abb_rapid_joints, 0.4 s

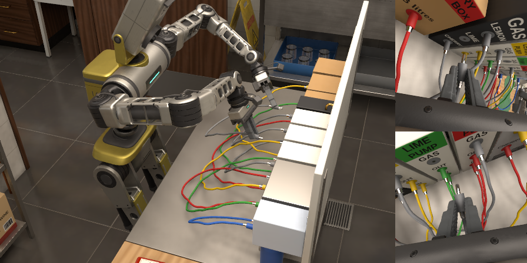R joints 106 9 -104 99 -101 80 -81, 462 18 231, 42 -6 -91, -14 -99 1, 14. L joints 80 85 -101 110 121 -22 13, 466 293 171, 58 -57 -58, 2 -71 71, 14. Torso joints 449. Base. Camera 812 -1283 1297, -31 72 -62, 93 36 -4
T_ROB_R: MoveAbsJ [106.4,8.7,-104.1,98.5,-100.5,79.9,-80.9], vmax, fine, tool0;
T_ROB_R: g_MoveTo 13.9;
T_ROB_L: MoveAbsJ [80.0,84.8,-101.0,110.4,120.8,-22.4,13.3], vmax, fine, tool0;
T_ROB_L: g_MoveTo 13.8;
Set_torso [449.0];
Set_base [0.0,0.0,0.0];

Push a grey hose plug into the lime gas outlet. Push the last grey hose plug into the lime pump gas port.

T_ROB_R: MoveAbsJ [100.0,4.2,-106.7,85.0,-104.4,71.8,-94.7], vmax, fine, tool0;
T_ROB_R: g_MoveTo 0.0;
T_ROB_L: MoveAbsJ [80.0,69.5,-108.8,101.4,122.3,-12.0,12.8], vmax, fine, tool0;
T_ROB_L: g_MoveTo 0.0;
Set_torso [451.2];
